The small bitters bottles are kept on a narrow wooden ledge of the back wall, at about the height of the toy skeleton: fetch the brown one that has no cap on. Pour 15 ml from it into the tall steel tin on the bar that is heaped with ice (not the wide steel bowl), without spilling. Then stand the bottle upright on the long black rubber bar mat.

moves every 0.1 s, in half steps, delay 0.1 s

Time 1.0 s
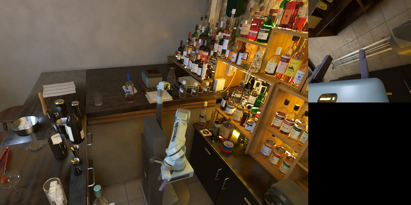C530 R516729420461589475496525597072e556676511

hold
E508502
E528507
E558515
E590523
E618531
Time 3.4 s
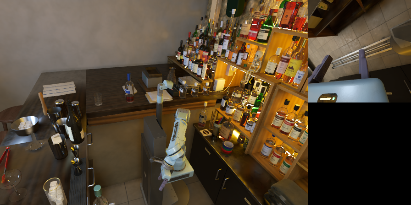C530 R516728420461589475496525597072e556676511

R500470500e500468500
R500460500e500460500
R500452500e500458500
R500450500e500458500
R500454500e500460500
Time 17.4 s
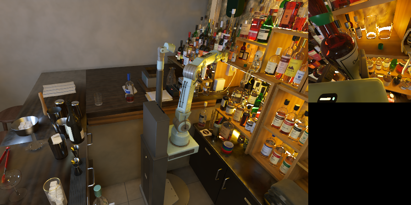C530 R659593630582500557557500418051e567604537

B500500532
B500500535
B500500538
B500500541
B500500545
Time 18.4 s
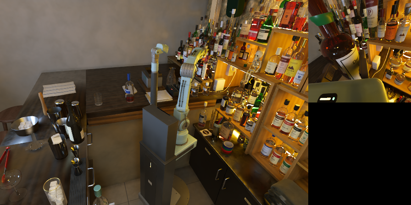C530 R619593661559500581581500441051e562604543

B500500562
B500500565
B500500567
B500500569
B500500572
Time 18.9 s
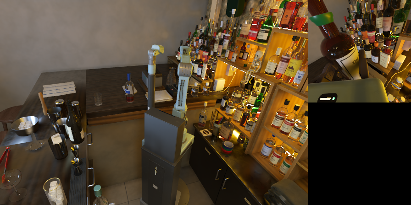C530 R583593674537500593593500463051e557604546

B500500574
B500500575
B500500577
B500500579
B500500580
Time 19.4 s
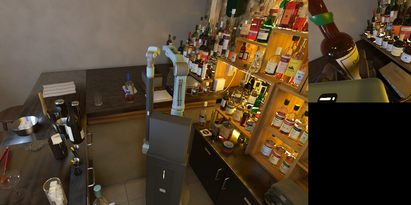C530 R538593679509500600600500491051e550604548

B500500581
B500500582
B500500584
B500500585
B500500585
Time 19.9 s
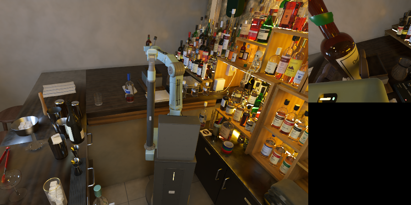C530 R490593668477500597597500523051e542604548

B500500585
B500500587
B500500586
B500500585
B500500586
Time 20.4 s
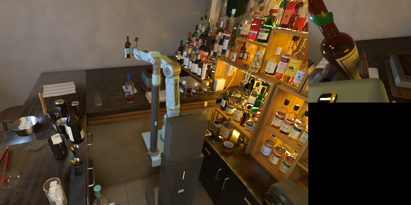C530 R446593642447500585585500553051e534604546

B500500586
B500500585
B500500586
B500500584
B500500585
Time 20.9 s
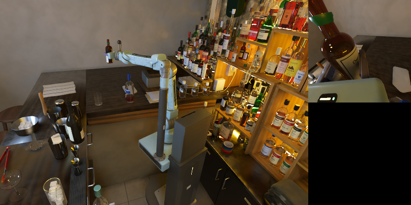C530 R413593603422500563563500578051e528604541

B500500583
B500500582
B500500581
B500500579
B500500577
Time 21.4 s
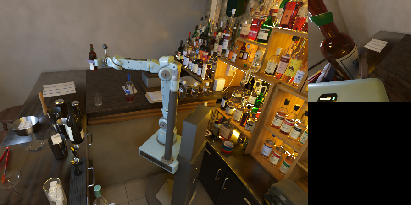C530 R395593557406500535535500594051e523604534

B500500577
B500500574
B500500572
B500500571
B500500569
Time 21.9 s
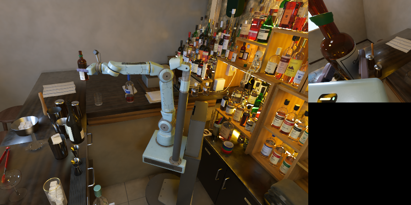C530 R391593513400500507507500600051e521604527

B500500566
R502500500500500500500 B500500563
B500500561
R502498500 B500500558
B500500555
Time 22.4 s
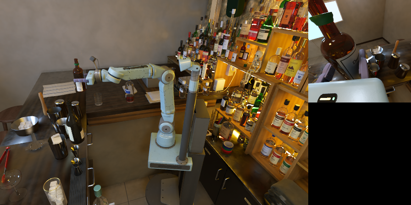C530 R399594475402500482482499598051e522604521

B500500553
B500500550
B500500546
B500500543
B500500539
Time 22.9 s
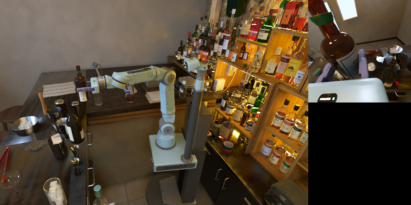C530 R411594448407500464464499593051e523604516

B500500536
B500500533
B500500530
B500500526
B500500523
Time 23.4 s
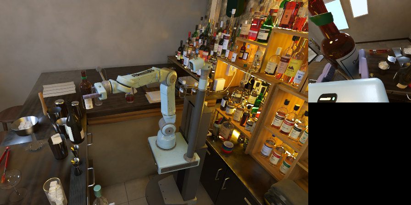C530 R422594431412500452452499588051e524604513

B500500520
B500500516
B500500512
B500500508
B500500504
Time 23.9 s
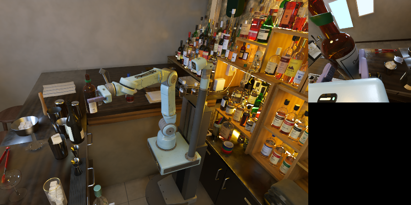C530 R428594423415500447447499585051e525604511

hold
hold
R485512501497504497500
R466528500494508493500
R445548499491512490500
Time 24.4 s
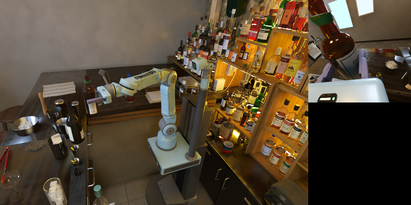C530 R427595423415501448448501585051e524604511

R434560499490516488500
R432568498488518487500
R434572499486518486500
R442574500486518486500
R447578499487518484500
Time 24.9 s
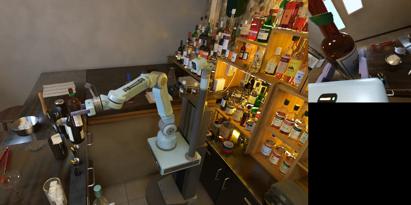C530 R409613423408506461463516591051e509607506

R449582498489518485500
R454582498488516487500
R465574497490514488500
R472564500491514490500
R483546500492510493500
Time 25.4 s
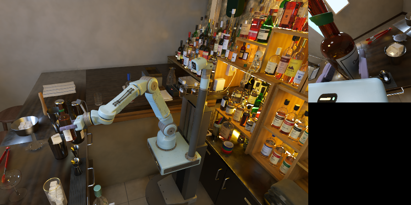C530 R396635422404515475480529594051e495613499

R490530498494506493500
R496512500
R499502502
hold
hold
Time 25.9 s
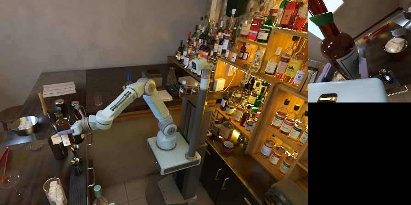C530 R394641422404518479485533593051e491615496

R499506502493500495500
R496514505485500488500
R493522508477500483500
R493528508474500479500e483504517
R495532509472500479500
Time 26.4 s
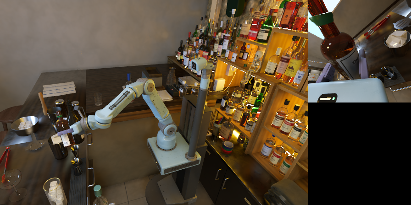C530 R393645423406524476489546588051e490615498

R495532509471500476500
R495530507471500476500
R496528505470500478500
R496530505470500478500
R499530504472500477500
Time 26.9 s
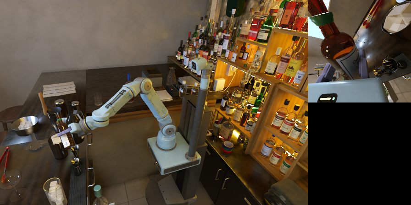C530 R391654425413536467502569572051e486616503

R499530504472500477500
R499530504471500476500
R499528502471500476500
R499528502472500479500
R500526500475500480500
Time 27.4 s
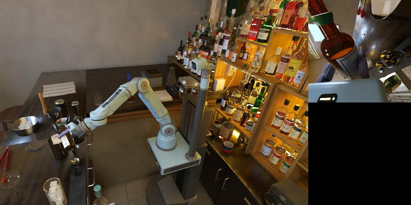C530 R391663425422544457519584552051e482618507

R502522501477500483500e480510520
R503516499482500487500
R502512501487500489500
R503506499492500493500
R502502501495500496500
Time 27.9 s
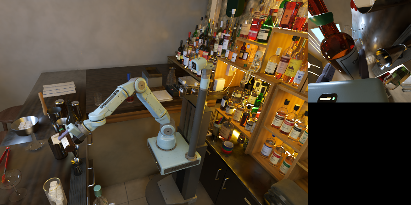C530 R391668425428547449531588537051e477620511

R500500500
hold
hold
hold
hold
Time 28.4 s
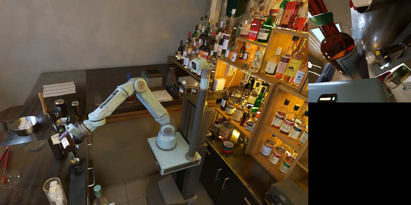C530 R391669425429547448532588536051e477620512

hold
hold
hold
hold
hold
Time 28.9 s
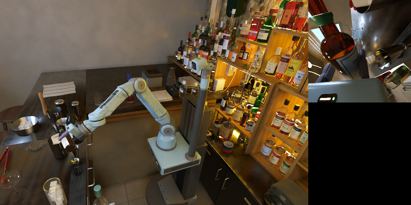C530 R391669425429547448532588536051e477620512

hold
hold
hold
hold
R503500497491500495500
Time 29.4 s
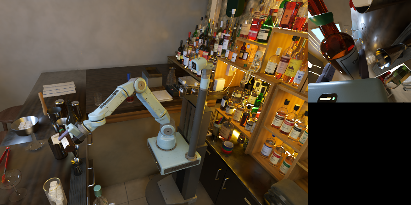C530 R391669425429547448532588536051e477620512

R506502496483500489500
R505504498480500486500
R505504498482500487500
R503504497487500489500
R503502497492498493500
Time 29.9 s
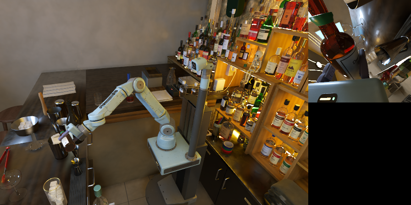C530 R392670424433546442541588523051e475621514

hold
hold
R499496502501502503500
R499496502504502506500
R499494502508500507500
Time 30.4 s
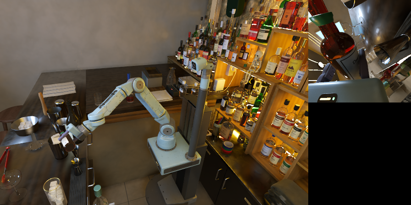C530 R392670424434546441542588522051e474622515

R499492504512500509500
R499492504512500509500
R499494502508500507500
R499496502504500506500
R499498502503500503500
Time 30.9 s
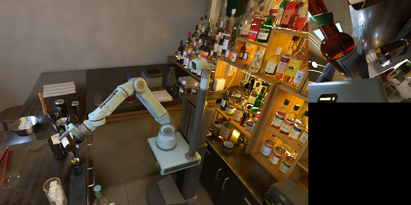C530 R391669425431547445536588530051e476621513

hold
hold
hold
hold
hold
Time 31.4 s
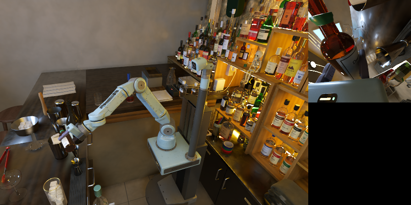C530 R391669425430547446535588531051e477620512

hold
hold
hold
hold
hold
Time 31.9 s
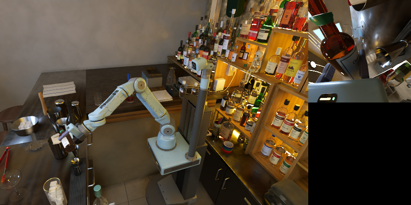C530 R391669425430547446535588531051e477620512

hold
hold
hold
hold
hold
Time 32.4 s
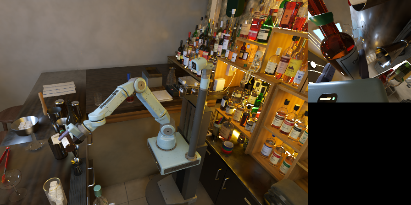C530 R391669425430547446535588531051e477620512

hold
hold
hold
hold
hold
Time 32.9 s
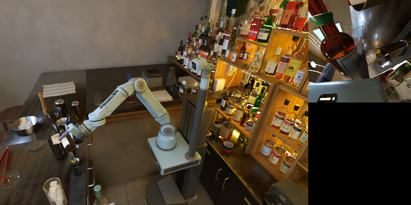C530 R391669425430547446535588531051e477620512

hold
hold
hold
hold
hold
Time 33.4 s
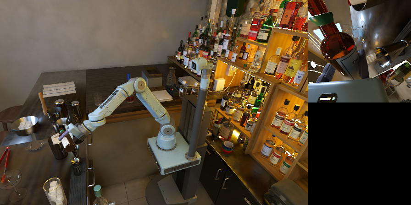C530 R391669425430547446535588531051e477620512

hold
hold
hold
R503498499495500496500
R503500497490500492500
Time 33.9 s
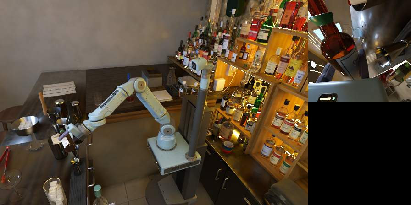C530 R391669425430547445535588531051e477620512

R503502499488500491500
R503502499488500491500
R503500499491500495500
Re493504508
R500498500502500501500
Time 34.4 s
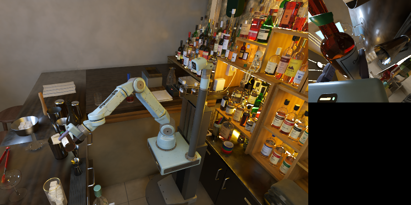C530 R392670424433546441541588523051e475621514

R499496504507500505500
R499494502508500507500
R499494502508500507500
R499494502506500507500
R499496502505500504500
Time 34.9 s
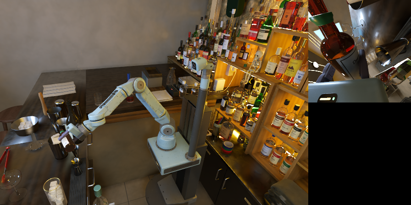C530 R391669424431547444537588529051e475621513

hold
R499498502
hold
hold
hold
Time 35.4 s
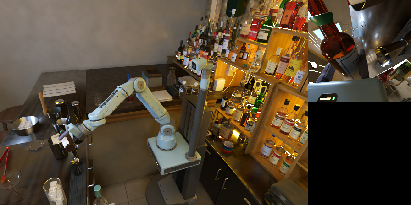C530 R391669425431547445536588530051e476621513

hold
hold
hold
hold
hold
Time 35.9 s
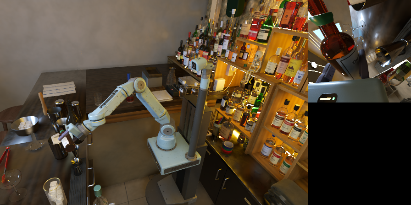C530 R391669425431547445536588530051e476621513

hold
hold
hold
hold
hold
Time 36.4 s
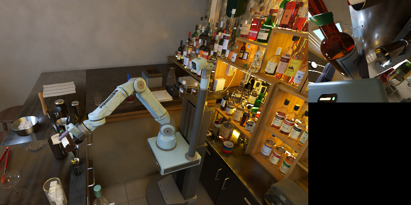C530 R391669425431547445536588530051e476621513

hold
hold
hold
R503486497506500507500
R505472491513500511500
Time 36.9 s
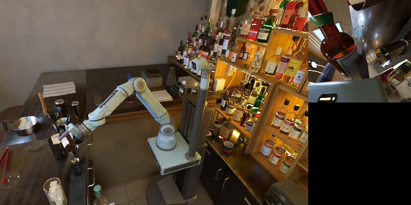C530 R391669425431547446536588531051e476621513

R508458484520500516500
R509452482524500522500
R511452476528498523500
R512456474528500523500
R512462473528500523500
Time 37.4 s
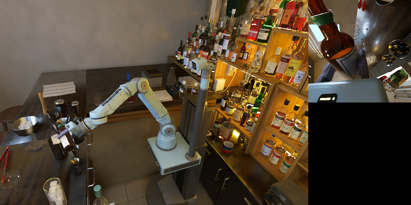C530 R394658420423545455520584550051e481618507

R515468471528500523500
R513476471528500523500
R513482471528500523500
R512488473526500522500
R514492473526498522500
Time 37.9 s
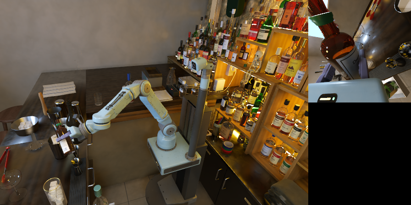C530 R397651412413537467502570572051e485618497

R512500473526498522500
R512506474528500523500e499510470
R512510474528500523500
R511514476526500522500
R512520479526500522500
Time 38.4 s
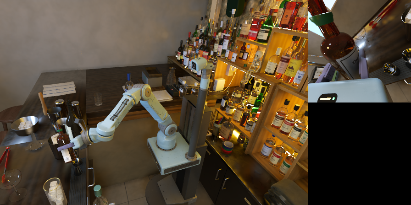C530 R400653405407525475489547587051e486620488

R510526480528500523500
R509530482528498523500
R509534482528498523500
R507534486526500522500
R507540486526500521500
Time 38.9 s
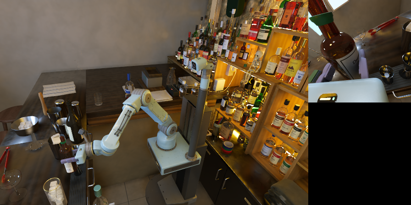C530 R403661399403510479481519596051e486624479

R507550488523500519500
R506560489518500515500
R505568491510500508500
R504568495503500503500e480530473
R501558498
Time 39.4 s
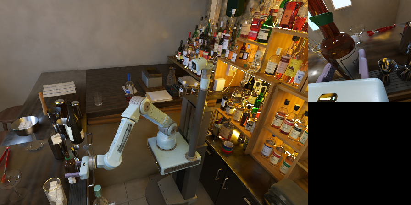C530 R404677396402500480480500598051e485631468

R498544499
R500530500
R502520501
R502508501
hold
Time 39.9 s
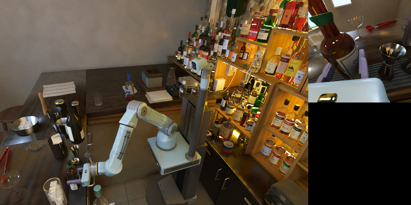C530 R404687396402500480480500598051e481636464

hold
hold
R502500501
R504504501
R507506503498500499500
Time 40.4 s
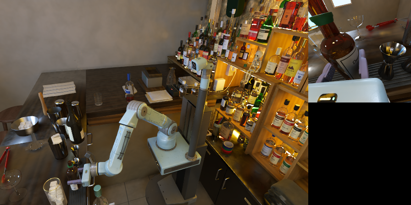C530 R404687396402500480480500598051e481636464

R507508503
R506508502
R502510501
R500498500
hold
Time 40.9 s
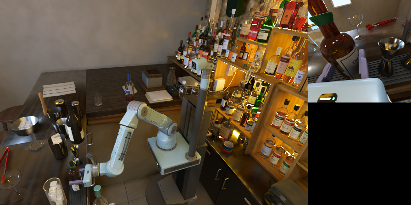C530 R406689397402499480480501598051e482636463

hold
hold
hold
hold
R500500500500500500514
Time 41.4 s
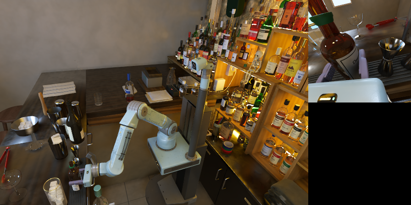C530 R406689397402500480480500598051e482636463

hold
hold
hold
R504502501
R509500505
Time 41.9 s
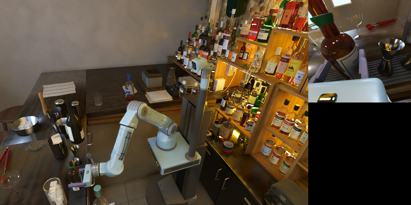C530 R406689397402500480480500598066e482636463

R516498508
R530498511
R546494513
R565486516
R575476517
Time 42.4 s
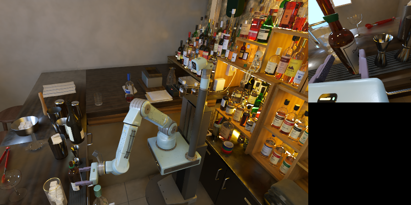C530 R414688399402500479479500598066e486633464

R577468518
R572462514
R558464511e533470525
R541470509
R526478505
